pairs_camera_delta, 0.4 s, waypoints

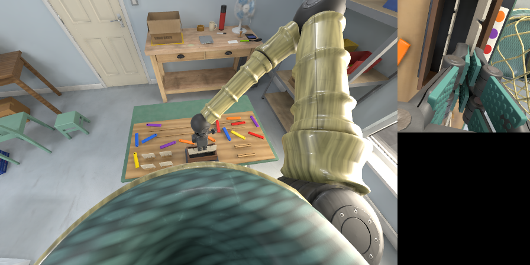R 19 87 765, 5 55 84, 14 83 -55, 2. Base. Head -15 57. Camera 849, 0 -55 -83

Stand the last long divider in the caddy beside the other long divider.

position x=+0 y=+4 z=+9 grip=-2 | base forward=+0 left=+0 turn_left=+0.0
